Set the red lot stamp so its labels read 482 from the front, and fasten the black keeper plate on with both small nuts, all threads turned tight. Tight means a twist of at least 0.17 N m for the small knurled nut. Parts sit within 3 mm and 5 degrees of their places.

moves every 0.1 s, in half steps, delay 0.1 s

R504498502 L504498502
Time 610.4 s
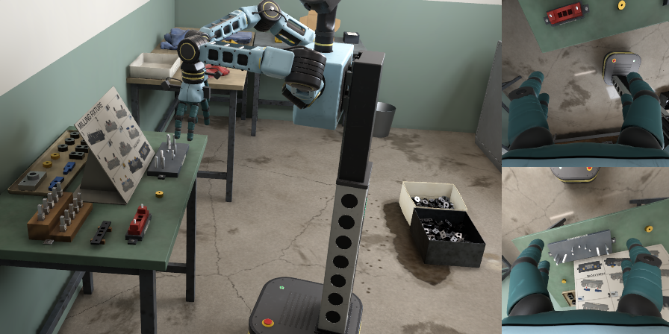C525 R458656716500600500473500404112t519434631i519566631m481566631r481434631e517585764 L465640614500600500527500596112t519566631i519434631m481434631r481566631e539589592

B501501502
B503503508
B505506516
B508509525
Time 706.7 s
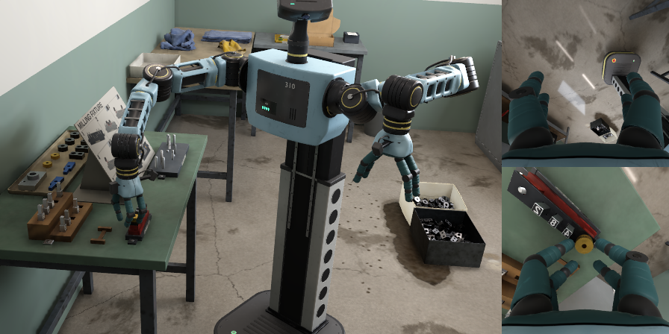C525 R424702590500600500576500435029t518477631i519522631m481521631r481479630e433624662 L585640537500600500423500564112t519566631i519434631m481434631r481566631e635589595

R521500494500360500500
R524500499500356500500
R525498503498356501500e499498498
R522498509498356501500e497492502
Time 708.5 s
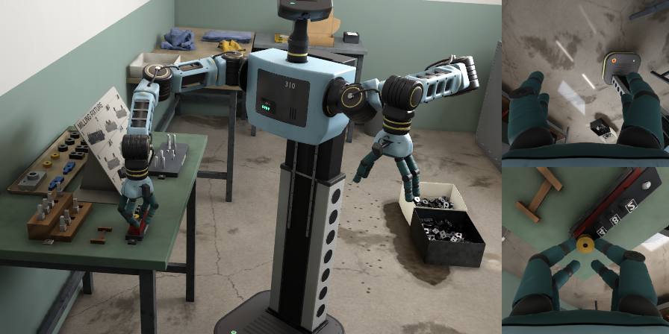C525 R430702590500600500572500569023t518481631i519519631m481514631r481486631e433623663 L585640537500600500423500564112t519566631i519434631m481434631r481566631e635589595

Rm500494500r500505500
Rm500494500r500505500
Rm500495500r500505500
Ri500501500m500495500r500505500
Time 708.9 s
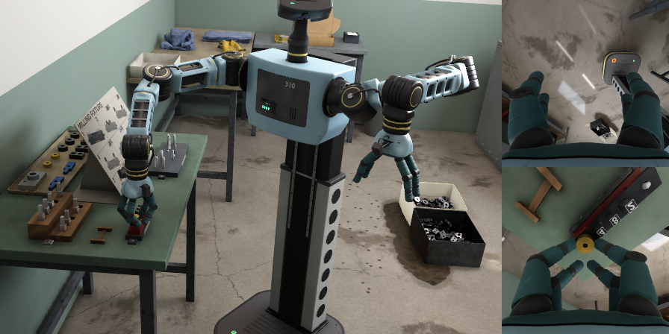C525 R430702590500600500573500569023t518481631i519520631m481508631r481491631e433623663 L585640537500600500423500564112t519566631i519434631m481434631r481566631e635589595

Rm500496500r500505500
Rt500504499i500493498m500493497r500506497
Rt500515494i500478491m500479487r500520488
Rt500524489i500465482m500468476r500532477
Rt500526487i500463478m500465473r500534474
Rm500466473r500534474
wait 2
R500496503500510500500
R497496502500518500500
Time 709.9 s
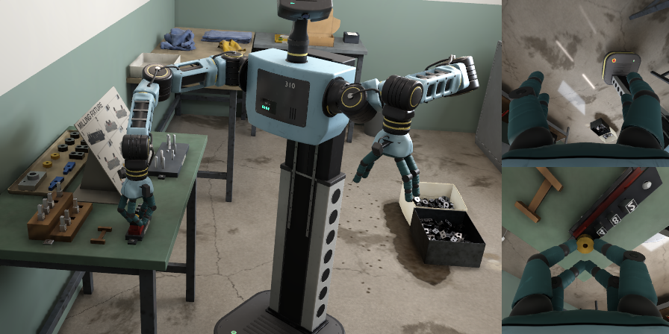C525 R430702590500600500573500569017t518483630i519517630m481504630r481495630e433623663 L585640537500600500423500564112t519566631i519434631m481434631r481566631e635589595

hold
R500498503500510500500
hold
hold
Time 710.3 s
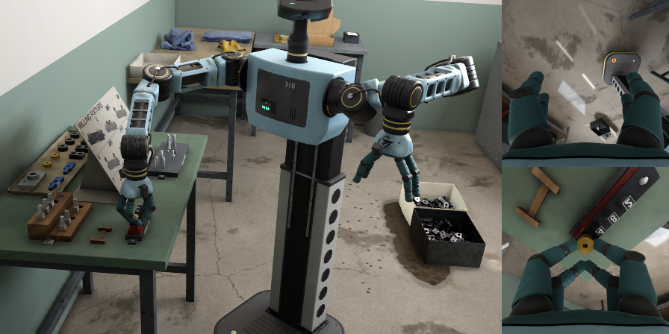C525 R429702590500600500578500563017t518483630i519517630m481504630r481495630e433623663 L585640537500600500423500564112t519566631i519434631m481434631r481566631e635589595

hold
R498496501500516500500
R496496501500530500500
R496498501500530500500
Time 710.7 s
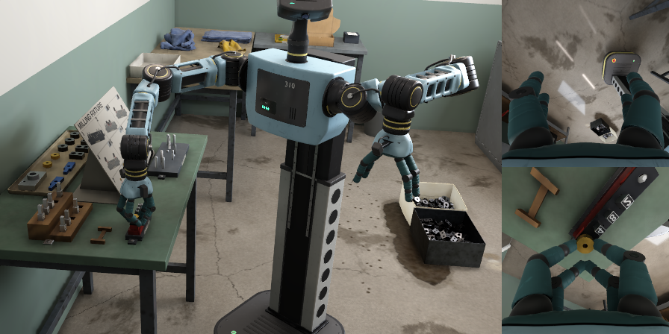C525 R429702589500600500582500557018t518483630i519517630m481504630r481495630e433623663 L585640537500600500423500564112t519566631i519434631m481434631r481566631e635589595

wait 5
R502496503
hold
hold
R500496503498518501500
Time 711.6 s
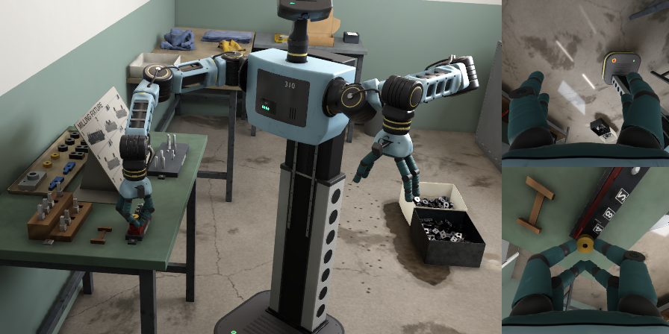C525 R429702589500600500586500551018t518483630i519517630m481504630r481495630e433623662 L585640537500600500423500564112t519566631i519434631m481434631r481566631e635589595

R498496501498530501500
R498496501500530500500
R498496501500518500500
hold
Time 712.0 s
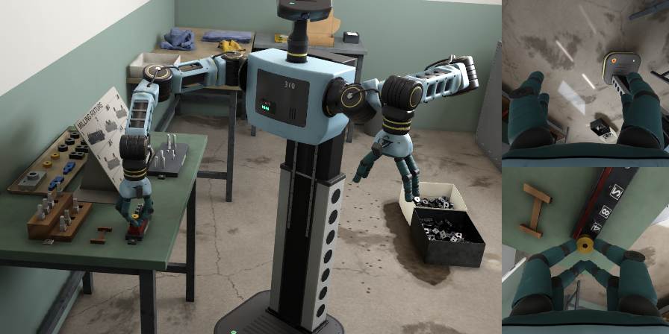C525 R428702589500600500592500540018t517483630i519517630m481504630r481495630e433623662 L585640537500600500423500564112t519566631i519434631m481434631r481566631e635589595

hold
Ri499464477
R502496503500504500500i499464477
R500496503500518500500i499464477
R497496502500530500500i499464478
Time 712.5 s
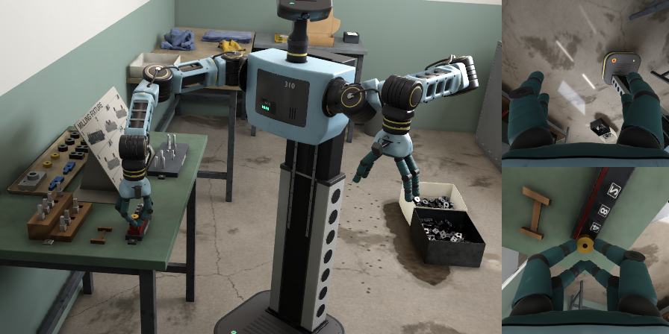C525 R428702589500600500593500538018t517483630i519517630m481504630r481495630e433623662 L585640537500600500423500564112t519566631i519434631m481434631r481566631e635589595

R497496502500528500500i499464478
R500496503500518500500i498464478
Rt502525488i498464478
Ri498464478
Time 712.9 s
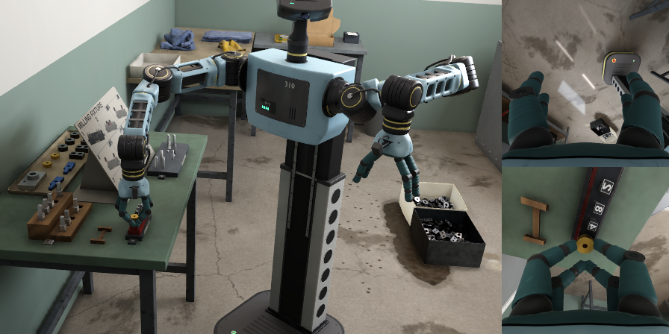C525 R427702589500600500597500525018t517483630i519517630m481504630r481495630e433624662 L585640537500600500423500564112t519566631i519434631m481434631r481566631e635589595

Ri498464478
R501496504501504502500i498464477
R499496506501518502500i498464478
R496496505500530500500i498464477
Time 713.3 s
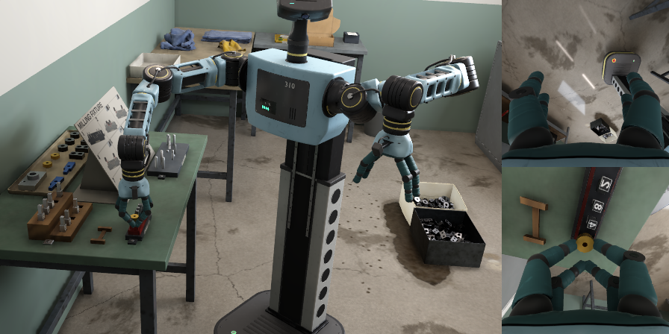C525 R428702588500600500597500524017t518483630i519517630m481504630r481495630e434623662 L585640537500600500423500564112t519566631i519434631m481434631r481566631e635589595

R495496506500528500500i498464478
Ri498465478
Ri498465478
Ri498465478
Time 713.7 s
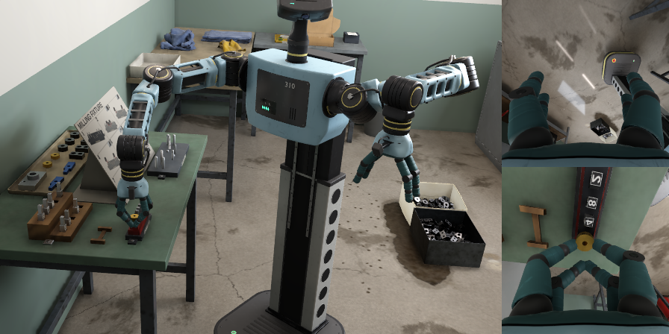C525 R427702588500600499599500511017t518483630i519516630m481504630r481495630e434624662 L585640537500600500423500564112t519566631i519434631m481434631r481566631e635589595

Ri498465478
Rt500519491i498472485m500473481r500527482
Rt500507498i499490496m500490495r500510495
Rt500499500i500501500m500501500r500499500
Rt501497500i500503500m500503500r500497500
Rt501495500i500505500m500505500r500495500
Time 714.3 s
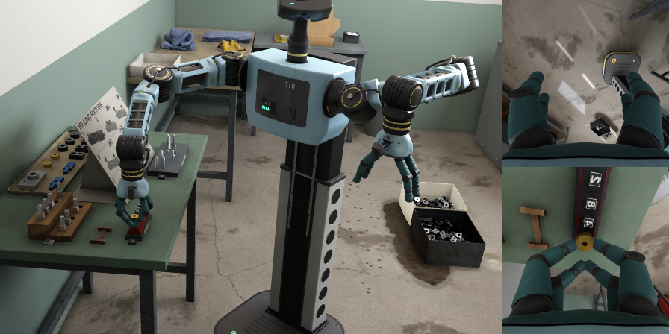C525 R427702588500600500599500511021t518481631i519518630m481506631r481493630e434623662 L585640537500600500423500564112t519566631i519434631m481434631r481566631e635589595

Rt501492500i500508500m500515500r500486500
Rm500515500r500486500
Rt500499501i500502501r500489501
R501500502500496500500t500503500
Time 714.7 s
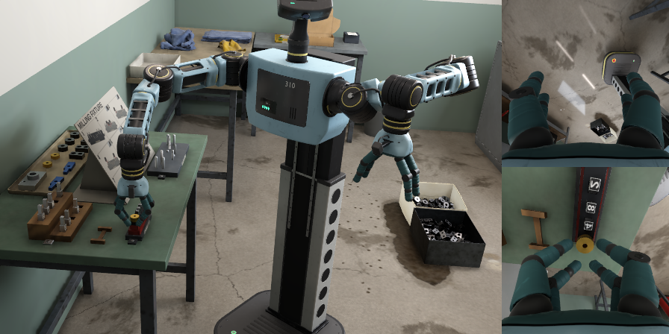C525 R427702589500600500599500510035t519473631i519525630m481519631r481481631e434623662 L585640537500600500423500564112t519566631i519434631m481434631r481566631e635589595

R504500505500474500500m500503500r500497500
R508500507500448500500t500502500
R512498509500428500500i500499500r500499500
R512498509500426500500
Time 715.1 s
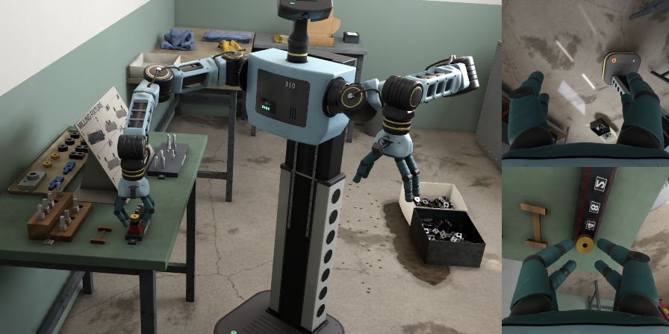C525 R428702589500600500594500534031t519477631i519524631m481523631r481477631e433624662 L585640537500600500423500564112t519566631i519434631m481434631r481566631e635589595

R508498507500448500500
R502500506500472500500
hold
hold
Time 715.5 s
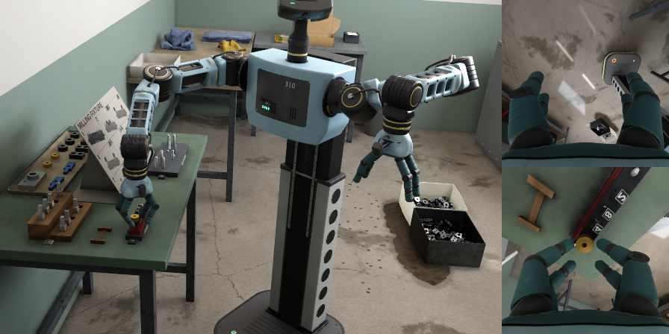C525 R429702590500600500584500555030t519477631i519523631m481523631r481477631e433624663 L585640537500600500423500564112t519566631i519434631m481434631r481566631e635589595

hold
R500498503
R498498501t500505500i500495500m500496501r500505500
hold
Rt500505500i500495500m500496500r500505500
Rt500505500i500495500m500495500r500505500
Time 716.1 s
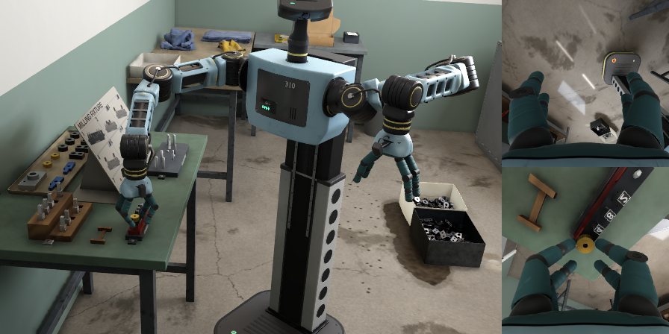C525 R429702589500600500584500555022t519481631i519520631m481520631r481481631e433624663 L585640537500600500423500564112t519566631i519434631m481434631r481566631e635589595

Rt500501500i500499500m500494500r500505500
Rr500505500
Rt500499499i500500499m500495500r500505500
Rm500495500r500505500
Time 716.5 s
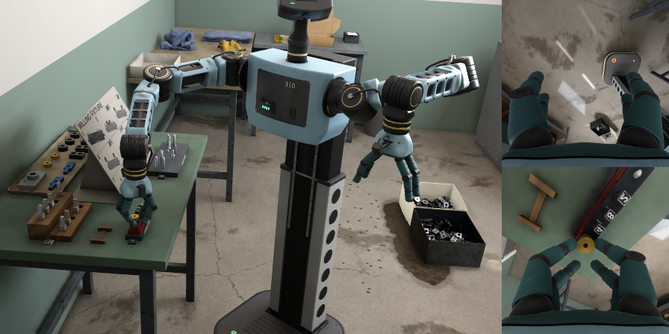C525 R429702589500600500584500555022t519481631i519520632m481514631r481486631e433624663 L585640537500600500423500564112t519566631i519434631m481434631r481566631e635589595

Rm500494500r500505500
Rm500495500r500505500
Rm500494500r500505500
Rt500499500m500495500r500505500
